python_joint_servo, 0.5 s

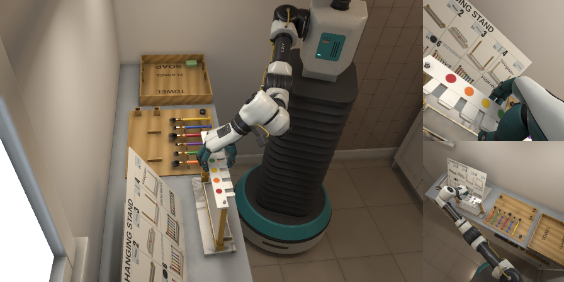R joints 70 -3 44 -37 -95 60, 678 -294 241, 0 -2 -100, 41 -91 2, 52, tips 16 10 124, 24 77 126, 6 77 125, -10 43 56, -22 42 51. Torso joints 345. Base. Camera 1408 -177 1016, -72 -14 -68, -24 97 6
arm.servo_j([1.225, -0.059, 0.760, -0.640, -1.653, 1.040])
arm.gripper.move(0.052)
arm.move_thumb(0.016, 0.010, 0.124)
arm.move_index(0.024, 0.077, 0.126)
arm.move_middle(0.006, 0.077, 0.125)
arm.move_ring(-0.010, 0.043, 0.056)
arm.move_little(-0.022, 0.042, 0.051)
torso.move(0.345)
base.move(0.000, 0.000, 0.000)

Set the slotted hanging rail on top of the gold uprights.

arm.servo_j([1.220, -0.058, 0.764, -0.640, -1.653, 1.040])
arm.gripper.move(0.071)
arm.move_thumb(0.016, 0.003, 0.124)
arm.move_index(0.024, 0.089, 0.126)
arm.move_middle(0.005, 0.088, 0.125)
arm.move_ring(-0.010, 0.040, 0.059)
arm.move_little(-0.021, 0.039, 0.054)
